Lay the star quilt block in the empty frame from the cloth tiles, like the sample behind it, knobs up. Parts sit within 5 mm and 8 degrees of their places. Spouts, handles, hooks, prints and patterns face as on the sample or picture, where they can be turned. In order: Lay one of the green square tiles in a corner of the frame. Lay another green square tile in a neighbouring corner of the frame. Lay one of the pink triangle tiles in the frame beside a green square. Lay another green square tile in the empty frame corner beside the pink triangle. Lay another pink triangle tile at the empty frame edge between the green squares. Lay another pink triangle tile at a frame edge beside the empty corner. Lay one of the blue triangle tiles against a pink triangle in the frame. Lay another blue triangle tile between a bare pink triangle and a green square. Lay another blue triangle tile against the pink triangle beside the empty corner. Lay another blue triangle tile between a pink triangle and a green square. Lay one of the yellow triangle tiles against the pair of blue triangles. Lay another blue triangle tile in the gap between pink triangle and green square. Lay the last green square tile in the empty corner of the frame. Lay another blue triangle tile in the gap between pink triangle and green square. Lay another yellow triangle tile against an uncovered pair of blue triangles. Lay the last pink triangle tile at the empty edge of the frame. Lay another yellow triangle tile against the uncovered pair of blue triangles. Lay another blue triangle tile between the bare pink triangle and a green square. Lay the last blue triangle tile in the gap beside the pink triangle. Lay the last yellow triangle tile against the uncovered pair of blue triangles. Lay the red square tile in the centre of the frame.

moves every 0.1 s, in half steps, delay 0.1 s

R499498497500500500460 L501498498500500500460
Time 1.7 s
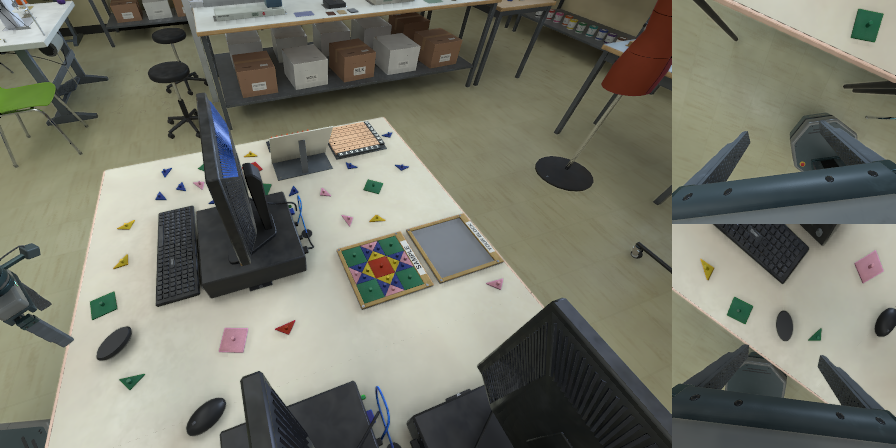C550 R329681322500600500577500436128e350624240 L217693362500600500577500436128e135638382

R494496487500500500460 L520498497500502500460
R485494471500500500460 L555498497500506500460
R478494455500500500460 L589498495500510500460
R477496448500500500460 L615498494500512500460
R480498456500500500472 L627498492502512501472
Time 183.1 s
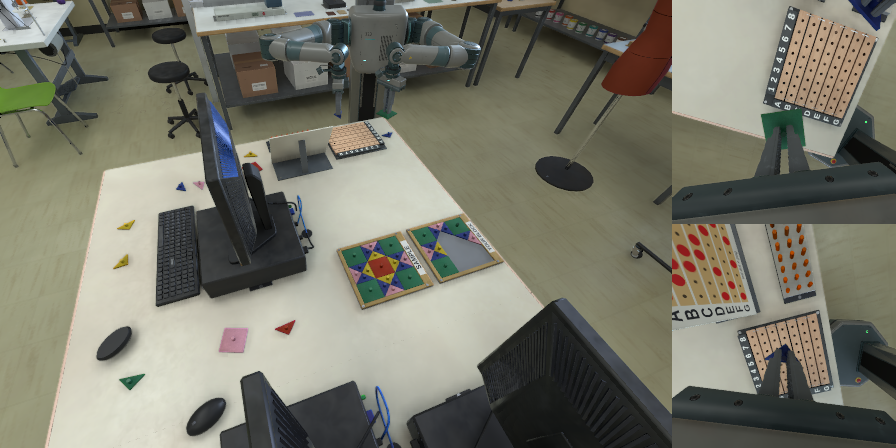C550 R505697596500600500506500600011e428635633 L564697599500600500430500571011e647637617

B497563487
B497561488
B497558488
B497554489
B497551489
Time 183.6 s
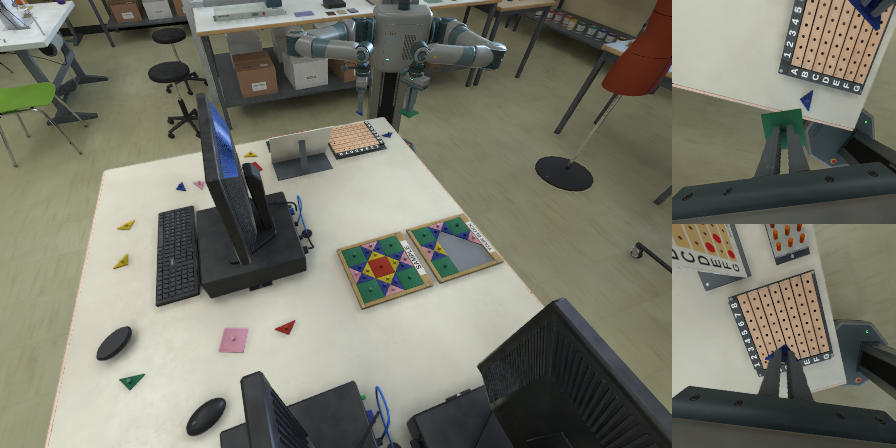C550 R530697602500600500510500599011e455635641 L590697602500600500433500574011e673637616

B498548490
B498545491
B498541492
B498537492
B499532493
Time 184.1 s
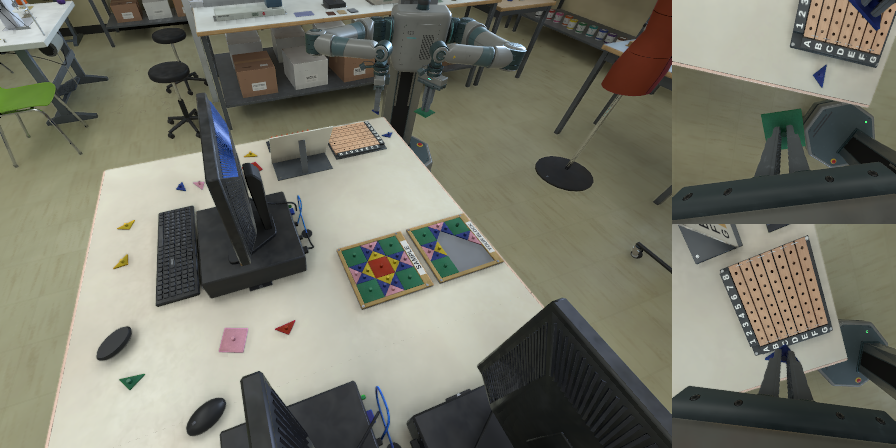C550 R549697605500600500514500599011e475635647 L609697603500600500435500576011e693637614

B499528494
B499525495
B498521496
B499516497
B499512497
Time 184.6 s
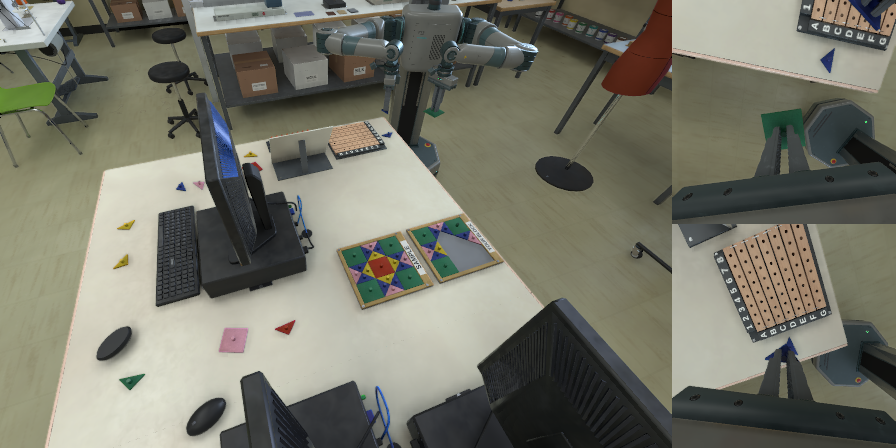C550 R559697606500600500516500599011e486635650 L619697604500600500437500577011e703637613

B500508498
hold
B502501500
B505501499
B510503497
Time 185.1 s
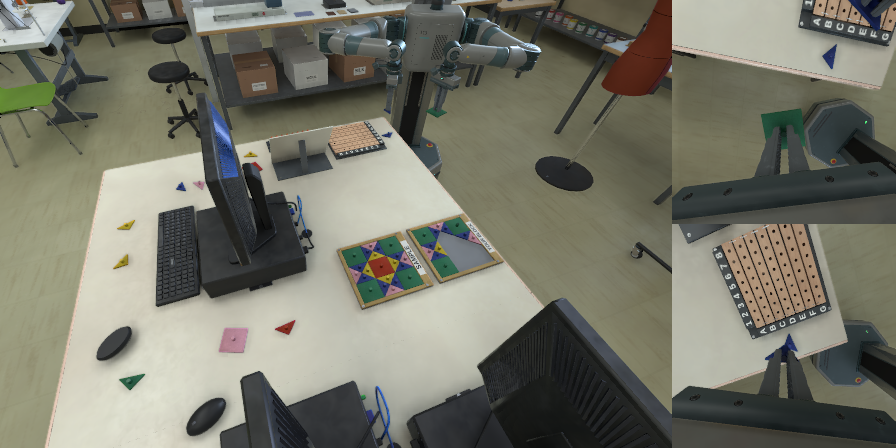C550 R561697606500600500516500599011e488635650 L620697603500600500437500578011e705637612

B515504496
B520506495
B524507494
B528508493
B532509492
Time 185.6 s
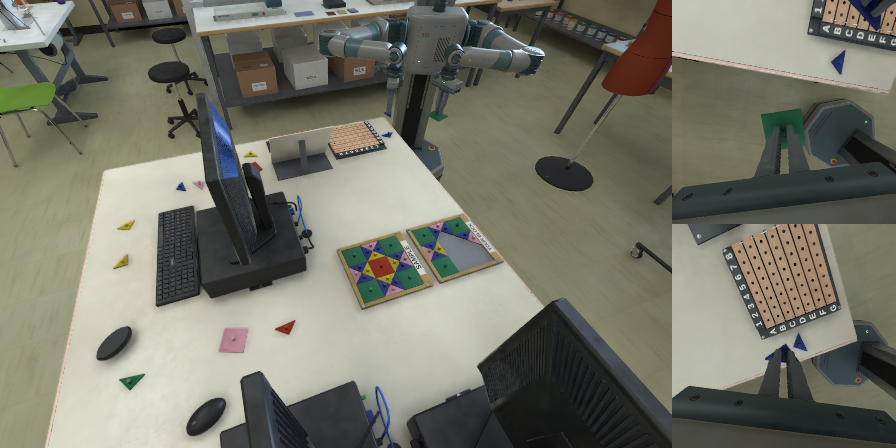C550 R561697596500600500518500598011e489635641 L621697592500600500439500579011e705637599

B536510491
B539511490
B542512489
B546513488
B549514488
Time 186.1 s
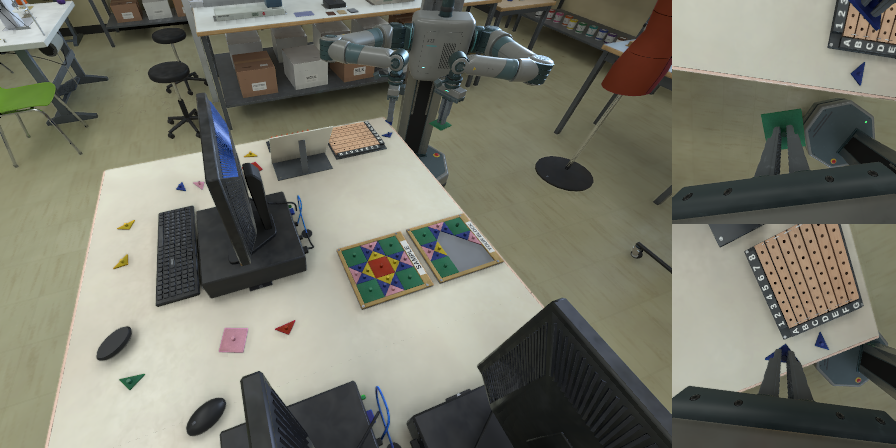C550 R560697577500600500522500598011e490635625 L620697570500600500442500581011e704637574

B551514487
B553515487
B555515486
B557516485
B558516485
